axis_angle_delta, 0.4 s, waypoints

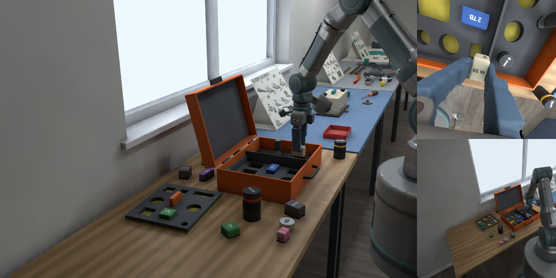R 517 -207 130, 1 -2 -100, 12 -99 2, 29. Base. Camera -122 1194 685, 58 -75 -32, -80 -60 -3

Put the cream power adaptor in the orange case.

position: -0.4 2.3 -1.7; rotation: 0.42 0.25 0.87 1.1; gripper: 0.0
base: 0.0 0.0 0.0
